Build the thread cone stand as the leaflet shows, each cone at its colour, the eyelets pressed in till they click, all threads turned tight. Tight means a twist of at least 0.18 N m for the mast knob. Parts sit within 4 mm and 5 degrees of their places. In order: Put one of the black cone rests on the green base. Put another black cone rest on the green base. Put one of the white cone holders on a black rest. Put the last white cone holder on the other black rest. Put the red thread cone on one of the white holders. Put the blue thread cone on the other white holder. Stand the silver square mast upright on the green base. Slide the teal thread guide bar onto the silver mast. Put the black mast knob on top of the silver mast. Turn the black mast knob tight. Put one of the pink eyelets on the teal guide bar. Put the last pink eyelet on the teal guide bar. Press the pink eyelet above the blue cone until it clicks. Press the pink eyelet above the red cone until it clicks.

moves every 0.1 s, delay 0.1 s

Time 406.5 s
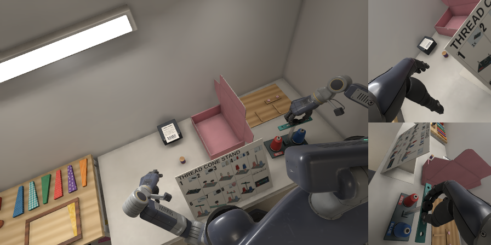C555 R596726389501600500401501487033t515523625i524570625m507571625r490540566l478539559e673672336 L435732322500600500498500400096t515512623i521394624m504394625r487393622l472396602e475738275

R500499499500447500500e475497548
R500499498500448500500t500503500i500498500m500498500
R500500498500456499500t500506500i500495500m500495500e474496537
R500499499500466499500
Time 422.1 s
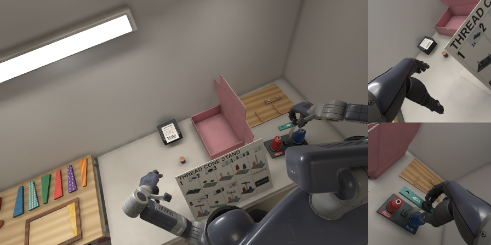C555 R596727388502600499460502592033t515523624i524570626m507571625r490540566l478540558e673653331 L435731321500600500498500400096t515512623i521394624m504394625r487393622l472396602e475737275

R500499500500470501500
R501499500501470501500l500500501
R501499499500468500500e508535498
R500499499500465500500e508556503
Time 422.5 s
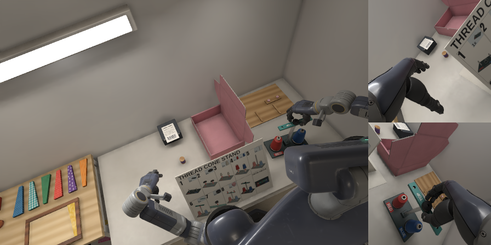C555 R596726389501600499424501565033t515523624i524570626m507571625r490540566l479539559e674653326 L435731322500600500498500400096t515512623i521394624m504394625r487393622l472396602e475738275

R500500498500462501500
R500500499500457500500
R500500499500451500500
R499500499499449500500e485512543
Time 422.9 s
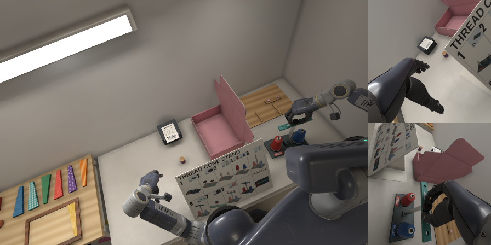C555 R596726389501600500401501511033t515523624i524570626m507571625r490540566l478539560e674673331 L435731322500600500498500400096t515512623i521394624m504394625r487393622l472396602e475738275

R500500499500450500500t500504500i499496500m500497500
R500499499500457500500t500505500i499494500m500495500e482499538
R500499498500468500500t500505500i500494500
R500499498500482499500t500505500i500494500m500495500
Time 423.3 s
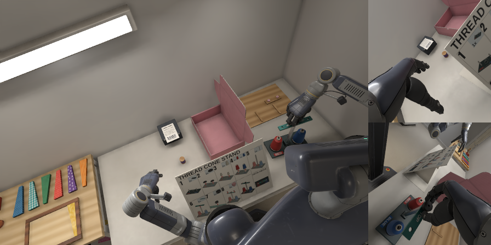C555 R595726389500600499416500446025t515527624i523566626m507567625r490540566l478539560e667676348 L435731322500600500498500400096t515512623i521394624m504394625r487393622l472396602e476737275

Rt500500499i500496500m500495500
R501500499500501499500i500499500m500498500
R501500499500504500500t500508498i499496499m500499499r500500499l501500499
R501500499500512500500t501516497i499494498m499497498r500500497l501500497
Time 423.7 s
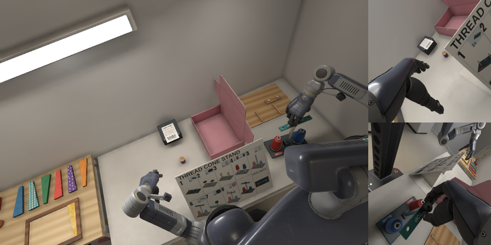C555 R596726389501600499421500439023t515526624i524563626m507564625r490540566l478539560e664676352 L435731321500600500498500400096t515512623i521394624m504394625r487393622l472396602e476737275

R500500499501524500500t502520495i499491497m499494497e512500479
R500500499501537499500m499492497r500500497l501500497
R501499498501546499500i498491497m500491497r500500497l501500498e518496460
R501499498501550500500i498491497l501500498e516489458
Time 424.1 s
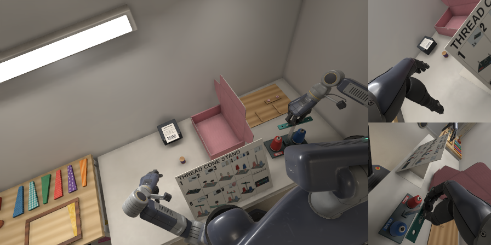C555 R596726389502600499401502486019t514529624i524562625m506565625r490540562l479539556e671676339 L435731322500600500498500400096t515512623i521394624m504394625r487393622l472396602e475737275

R500500499501551501500t504517495r500500497l500500498
R500499499501546501500e507477470
R500499499501539500500r500501497l500500498e503462481
R500500500500536500500
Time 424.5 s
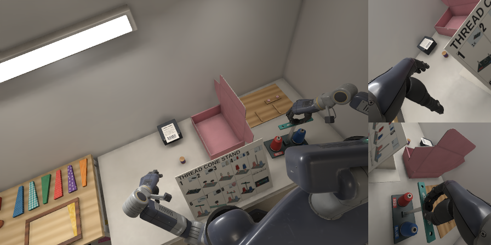C555 R596726388501600500411501545019t514529624i524562625m506564625r490540560l479540554e675669327 L435731321500600500498500400096t515512623i521394624m504394625r487393622l472396602e475737275

R500500499500534500500r500501498l500501498
R500500498500532500500e498487503
R500500498500531500500
R500500499500534500500r500501499l500501499
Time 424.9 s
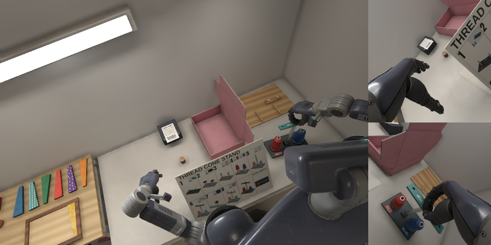C555 R595726388501600499443502582019t514529624i524562625m506564625r490541557l478540552e675656325 L435731322500600500498500400096t515512623i521394624m504394625r487393622l472396602e475737275

R500499500501537500500
R500499501501541500500
R500499501501546500500t504517495r499501499
R500499500501548500500e470511564
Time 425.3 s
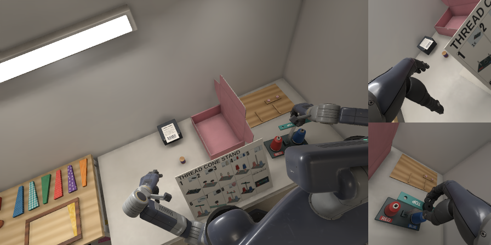C555 R595727388500600499497501600019t514529624i524562625m506564625r490542557l478541551e672662336 L435731322500600500498500400096t515512623i521394624m504394625r487393622l472396602e475737275

R500499500501541499500
R501499499500530499500t503512497i499494498m500494498
R501499498499516499500t501504499i500498499m500498499
Rt500499500i500501500m500501500
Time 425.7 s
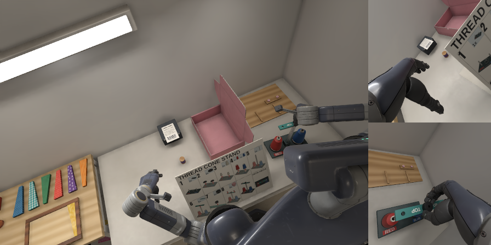C555 R595726389501600500549500587020t514529624i524562625m507565625r490542556l478541551e660667359 L435731322500600500498500400096t515512623i521394624m504394625r487393622l472396602e475737275

Rt500498500i500502500m500502500
Rt500497500i500503500m500503500
Rt500496500i500505500m500504500r500500501
Ri500506500r500499502l500499504
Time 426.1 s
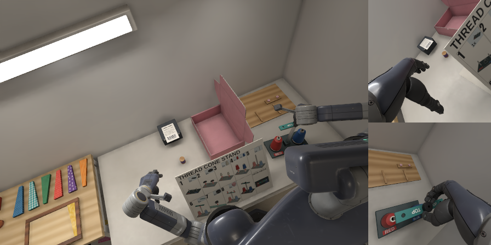C555 R596726388501600499549500587025t514526624i524565625m507567625r490542556l478541551e659667359 L435731321500600500498500400096t515512623i521394624m504394625r487393622l472396602e475737275

Rt501498500r500498506l500499503
R500499499500498500500r500499504l501498506
R501499499500486500500l501499504e510493485
R501500499500472501500r500500502l501499504
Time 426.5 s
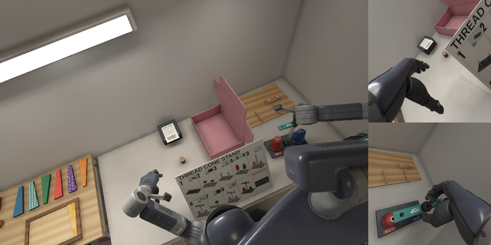C555 R595726389501600499546500589032t515523624i524570625m507570625r490541561l478539556e659667359 L435731322500600500498500400096t515512623i521394624m504394625r487393622l472396602e475737275

R501500498500461501500e530490448
R501499498500454500500r500500502
R501499498500455500500r500500502l500500501e521488444
R500500499500459501500r500500502e510478458
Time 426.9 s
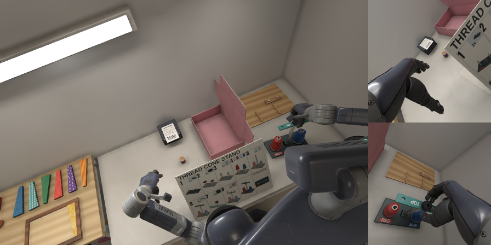C555 R596726388502600499488501599032t515523624i524570625m507570625r490541563l479539559e671662340 L435731321500600500498500400096t515512623i521394624m504394625r487393622l472396602e475738275

R500500500500463501500r500500502
R501499500500466501500r500500502
R501499500500469501500
R501499500500469501500
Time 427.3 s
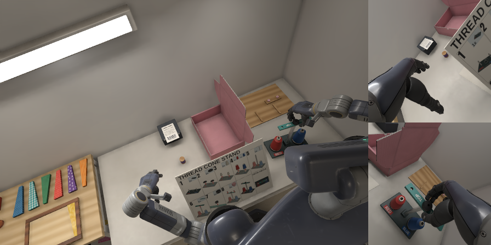C555 R595727388501600499434502575032t515523624i524570625m507570625r490540566l478539559e674654326 L435732322500600500498500400096t515512623i521394624m504394625r487393622l472396602e475737275

R501499500500466501500e506543500
R500499499500461501500e504557508
R500500498500457500500
R500500499500453500500
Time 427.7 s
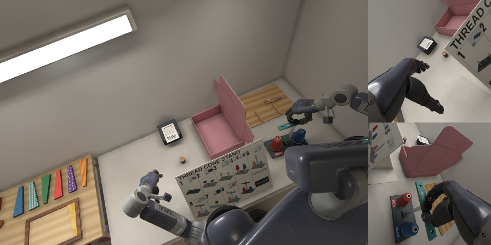C555 R596726389501600499404501529032t515523624i524570625m507570625r490540566l478539559e675672329 L435731322500600500498500400096t515512623i521394624m504394625r487393622l472396602e475737275

R499500499500450500500e487515540
R499499499500449500500
R500499499500453500500t500505500i500495500m500495500e481500543
R500500498500462500500
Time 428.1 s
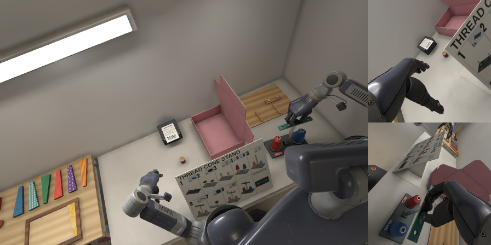C555 R595726389500600500406500465032t515523624i524570625m507570625r490540566l478539559e670677342 L435731322500600500498500400096t515512623i521394624m504394625r487393622l472396602e475737275

R500500498500473499500i500495500m500495500
Rt500504500i500495500m500494500
R501499499t500499500i500494500
R501499499500501500500t500503499i499499499m500499499
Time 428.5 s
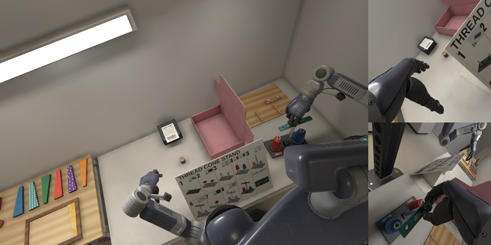C555 R595726389501600500422500437022t515527625i524564626m507564626r490540566l478539559e664676352 L435731322500600500498500400096t515512623i521394624m504394625r487393622l472396602e475738275

R501500499500506500500t501511497i499497499m499498498r500500498l501500498
R500500499500517500500t502519495i499496498m499495497r500500497e508498487
R500499499501529500500t502518495i499493498m499493497l501501497
R501499498501541500500i498491497m500492497r500500497
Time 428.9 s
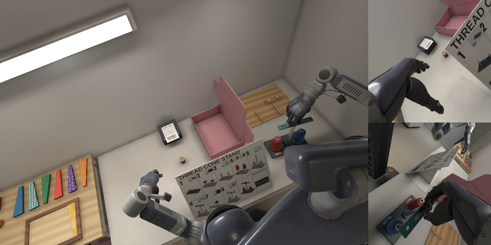C555 R595727389501600499413500451020t515529624i524565625m506564625r490540564l479539558e666676350 L435732322500600500498500400096t515512623i521394624m504394625r487393622l472396602e475738275

R501499498501549500500i498490497m500491497r500500497l501501497e518495457
R500499499501551500500
R500499499501549500500m500492497r500500497l500500498e510480465
R500499499501543500500l500500498e507469473
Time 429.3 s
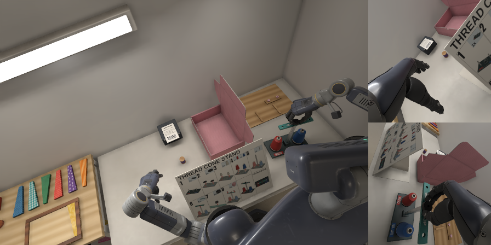C555 R596726389501600500404501529019t515529624i524564625m506563625r490540560l479540554e675672329 L435731321500600500498500400096t515512623i521394624m504394625r487393622l472396602e475737275

R500499499501537500500e501459485
R500499499500535500500r500501497l500501498
R500499499500533500500e493459502
R500499498500531500500
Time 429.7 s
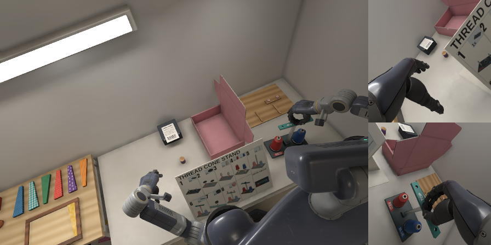C555 R596727389501600499428502570019t515529624i524564625m506563625r490541558l479541552e675659325 L435731322500600500498500400096t515512623i521394624m504394625r487393622l472396602e475737275

R499499498500530500500
R500499499501534500500r500501499l500501499
R500499500501537500500
R500499501501541500500e490515543
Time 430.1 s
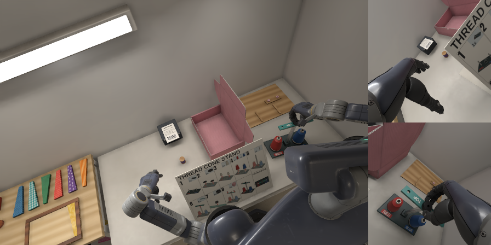C555 R596727388501600499475501597019t515529624i524564625m506563625r490542556l478542551e672655333 L435731322500600500498500400096t515512623i521394624m504394625r487393622l472396602e475737275

R500499500501546500500
R500499500501547500500e470510562
R500499500500539500500
R500498499500527499500t501510497i499495498m500495498r500501500
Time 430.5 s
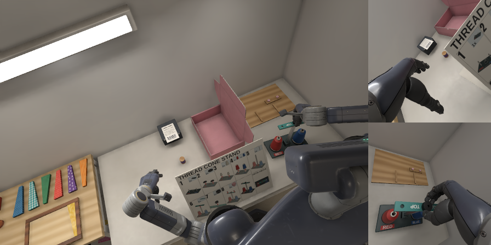C555 R595727389500600500532500595019t515529624i524564625m506563625r490542556l478542551e665659350 L435731322500600500498500400096t515512623i521394624m504394625r487393622l472396602e475737275

R501498498500514499500t500502500i500499500m500499500r500501500
R501499498t500499500i500501500m500501500r500499500
Rt500498500i500503500m500503500r500499500
Rt501497500i500504500m500504500
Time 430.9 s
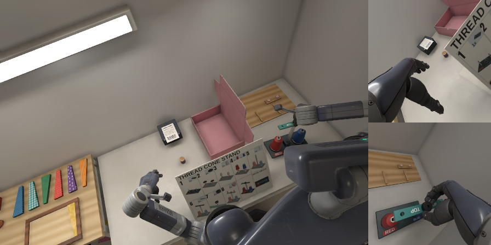C555 R596726389501600500549500587023t514527624i524565625m506565626r490542556l478542551e659661359 L435731321500600500498500400096t515512623i521394624m504394625r487393622l472396602e475737275

R500500500500499500500t501496500i500505500m500505500r500500501l500499501
Ri500503500m500504500r500498503
Rr500499506l501498505
Rr500499504l501499503
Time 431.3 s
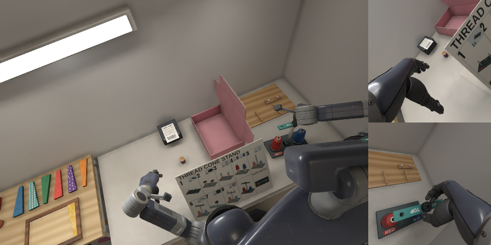C555 R595726389501600500548500588032t515523624i524570625m506570626r491540559l478541553e659661359 L435731322500600500498500400096t515512623i521394624m504394625r487393622l472396602e475737275

R501499498500494500500r500500503l501499506
R500499498500481500500r500500502e514493479
R501500499499467500500l500499504
R501500498499457500500r500500502e530490444
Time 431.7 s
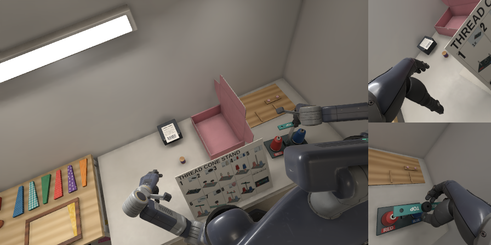C555 R595727389501600499523501597032t515523624i524570625m506570626r491540563l479539559e665659350 L435732322500600500498500400096t515512623i521394624m504394625r487393622l472396602e475737275

R501499498500454501500r500500502
R501499498500459501500e515486451
R500499500500465501500r499500502
R499499500500468501500e503490478
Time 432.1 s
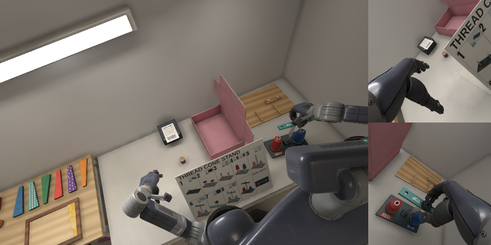C555 R596727388501600499463502593032t515523624i524570625m506570626r490540565l479539559e673653330 L435731321500600500498500400096t515512623i521394624m504394625r487393622l472396602e475737275

R500499500500470501500r500500501
R501499500500470500500e503503491
R502499500501470500500
R501500499500466501500e507545500
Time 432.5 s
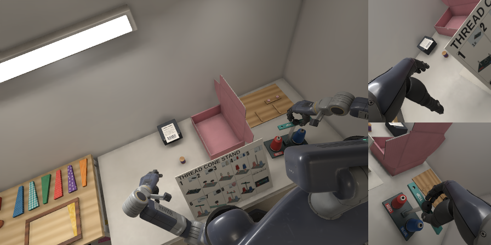C555 R596726389502600499430502571032t515523624i524570625m506570626r490540566l479539560e673652326 L435732322500600500498500400096t515512623i521394624m504394625r487393622l472396602e475737275

R500500499500461501500e505558507
R499500498500456500500
R500500499500452500500
R499500499500450500500e487517540
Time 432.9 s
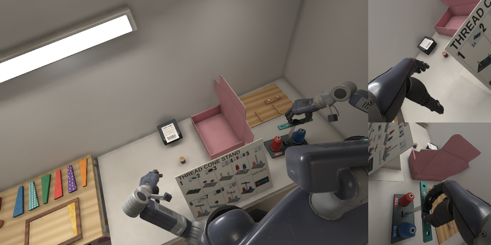C555 R596726389501600500401501510032t515523624i524570625m506570626r490540566l479539560e674674333 L435731322500600500498500400096t515512623i521394624m504394625r487393622l472396602e475737275

R499499499500449500500
R500499498500452500500t500505500i500495500m500494500e480501544
R500499498500461500500
R501500499500474499500t500505500i500495500m500494500
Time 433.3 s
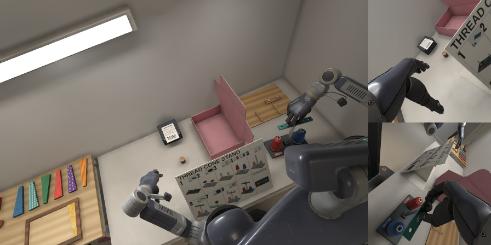C555 R595726389500600500413500450027t515525624i524567625m506567626r490540566l479539560e668676346 L435731322500600500498500400096t515512623i521394624m504394625r487393622l472396602e475737275

R501500499500488499500t500504500i500495500m500494500
Rt500499500i500495500m500499499
R501500499500501500500i500495500m500500499
R500500499500506500500t500507498i499499499m500496498
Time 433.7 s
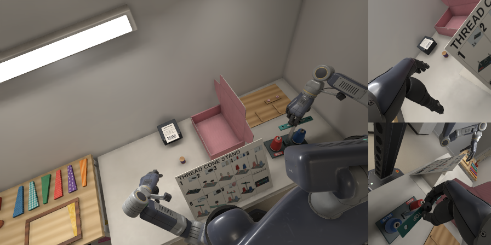C555 R596726389500600500423500436023t515525625i524562626m506564626r490540566l479539560e664676352 L435731321500600500498500400096t515512623i521394624m504394625r487393622l472396602e475737275

R500500499500517500500t501515496i499498498m500493498r500500497l501500498e508498487
R500500499501530499500t501511498i499499499m500495499
R501499498501541499500t501511498i500497499m499494498r500500497l501501497e518497464
R501499498501548500500t502512497i499495499m499493497r500500497l501500497
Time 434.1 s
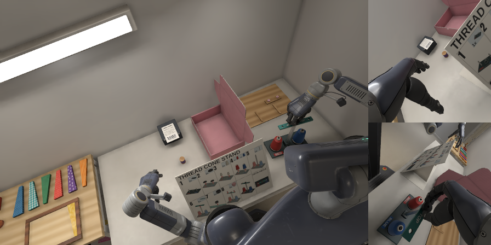C555 R595726389501600500407501464021t515528624i524563625m507564625r490540564l479539558e668676347 L435731322500600500498500400096t515512623i521394624m504394625r487393622l472396602e475737275

R501500499501551500500t502513496m499492497r500500497e516490457
R500499499501549500500t502515496i499494498m500491497r500500497l500500498e510480465
R500499499501543501500t502517495i499493498m500490497r500500497l500500498e506472473
R500499499501538501500l500500498e501461483
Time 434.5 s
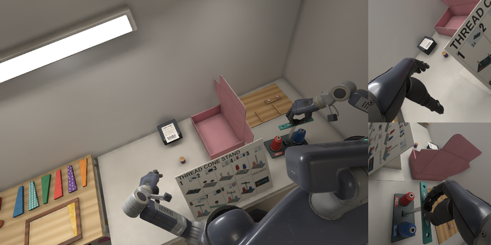C555 R596726389501600500409501542020t515528624i524562625m506563625r491540560l479539554e675668327 L435731321500600500498500400096t515512623i521394624m504394625r487393622l472396602e475737275

R500499499500535500500r500501498l500501498
R500499499500532500500m499490496r499501498
R499500498500530500500e497487505
R499500498500531500500r499501499l500501499e500508509
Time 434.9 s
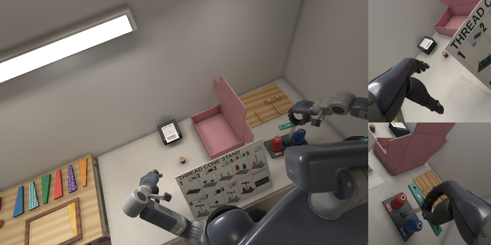C555 R596726389501600499435501576019t515528624i524562625m506563626r490541558l479540552e674655325 L435731322500600500498500400096t515512623i521394624m504394625r487393622l472396602e475738275

R500499499500534500500
R501499500501537500500
R500499500501541500500r500501499l500501499
R500499500500546500500
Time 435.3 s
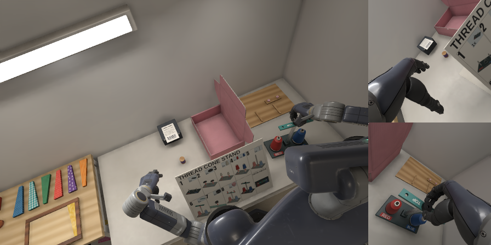C555 R596726388500600499490501599019t515528624i524562625m506563625r490541557l478541552e672662337 L435731322500600500498500400096t515512623i521394624m504394625r487393622l472396602e475738275

R500499500500547500500e471509563
R500499500501540499500
R500499499500527499500t501510498i499496499m500494498r500501500
R500499498500513499500t500502500i500499500m500499500r500501500
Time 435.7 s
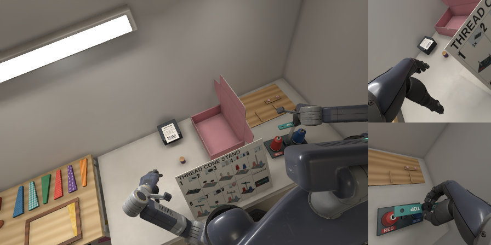C555 R595726389500600500541500591019t515528624i524562625m506563625r490542556l478542551e663665354 L435731322500600500498500400096t515512623i521394624m504394625r487393622l472396602e475737275

R501499498t500499500i500501500m500501500r500499500
Rt500498500i500503500m500502500r500499500
Rt500497500i500504500m500503500
Rt500496500i500506500m500506500r500500502l500499501
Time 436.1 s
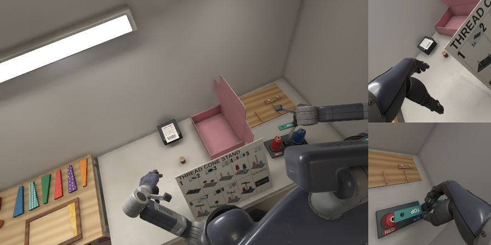C555 R596726388501600500548500588024t515526624i524565625m506565626r490542556l478542551e660666359 L435731321500600500498500400096t515512623i521394624m504394625r487393622l472396602e475737275

Rt500497500r500499504
Rt500499500m500503499l501498505
Rr500499506l501499503
Rm501500500l501498504
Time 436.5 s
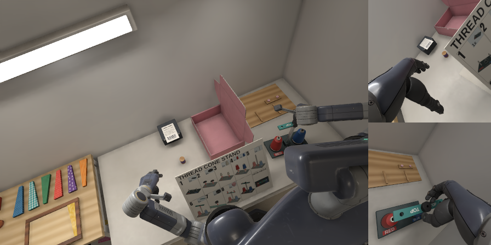C555 R595726389501600500547500588032t515523624i524570625m506570625r490541560l478540554e660666359 L435731322500600500498500400096t515512623i521394624m504394625r487393622l472396602e475737275

Rr500500504l500499504
Rr500500502
Rr500500502l500500503
hold
hold
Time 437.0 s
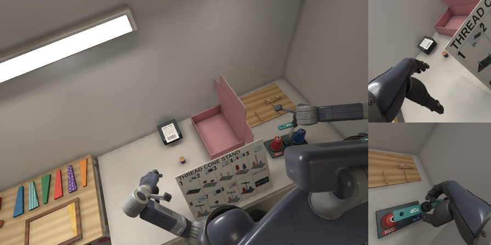C555 R595726389501600500547500588032t515523625i524570625m507570626r490540565l478539559e660666359 L435731322500600500498500400096t515512623i521394624m504394625r487393622l472396602e475737275

R500500499500497500500t500498500i500503500m500503500
R500500499500493500500
R499499498500488500500t500498500
R498499498500485500500e511494485
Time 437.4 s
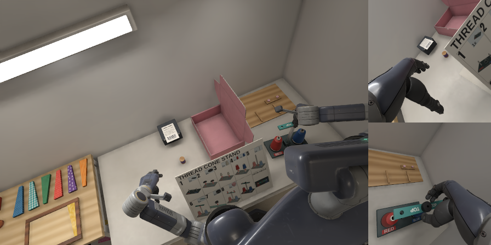C555 R595726389501600500538500592037t515521624i524573625m507573626r490540566l478539560e662665356 L435731322500600500498500400096t515512623i521394624m504394625r487393622l472396602e475737275

R498499498500483501500
R498499498500482501500
R498499499500481500500
R497499499500481500500e511495479
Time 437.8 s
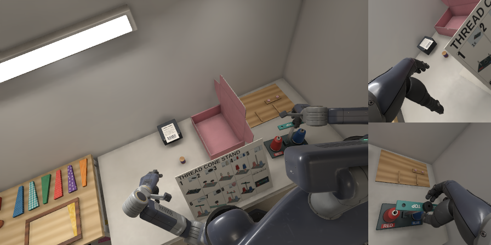C555 R594726388501600500516500599037t515521624i524573625m507573626r490540566l478539560e666664349 L435731322500600500498500400096t515512623i521394624m504394625r487393622l472396602e475738275

R494499497500481501500
R489500496500482501500
R482501495500484501500
R478503494500487500500e494500514
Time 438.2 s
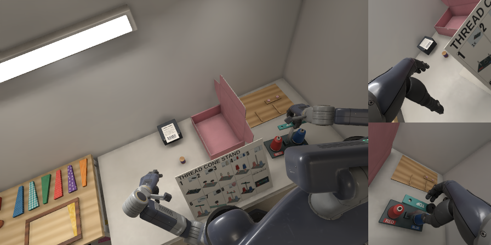C555 R590726387500600500488500599037t515521624i524573625m507573626r490540566l478539560e670663342 L435731321500600500498500400096t515512623i521394624m504394625r487393622l472396602e475738275

R482506496500491500500
R491509497
R498506496
R501501495
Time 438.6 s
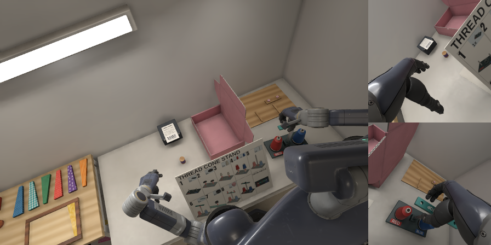C555 R584729386500600499477501597037t515521624i524573625m507573626r490540566l478539560e668664347 L435732322500600500498500400096t515512623i521394624m504394625r487393622l472396602e475738275

R502499495
R502500495
R501500495
R501500495
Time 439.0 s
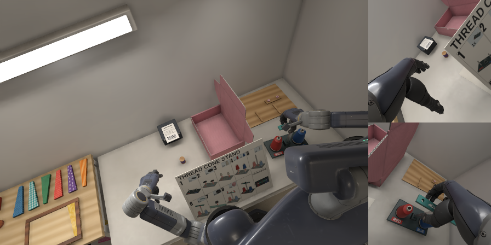C555 R585729384500600500477500597037t515521624i524573625m507573626r490540566l478539560e668665346 L435731321500600500498500400096t515512623i521394624m504394625r487393622l472396602e475738275

hold
R501499498
hold
hold
R500500498500499500500
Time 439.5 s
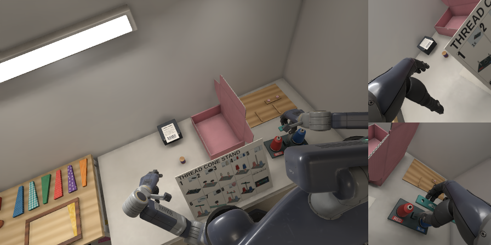C555 R585729383500600499477501597037t515521624i524573625m507573626r490540566l478539560e669665345 L435731322500600500498500400096t515512623i521394624m504394625r487393622l472396602e475738275

R501500497501499500500
hold
hold
R500499499
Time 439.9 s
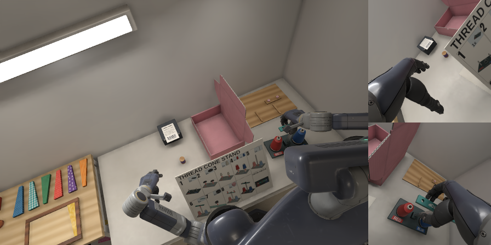C555 R585729383500600500476500597037t515521624i524573625m507573626r490540566l478539560e669665344 L435731322500600500498500400096t515512623i521394624m504394625r487393622l472396602e475738275

hold
hold
R501493501
R505488503
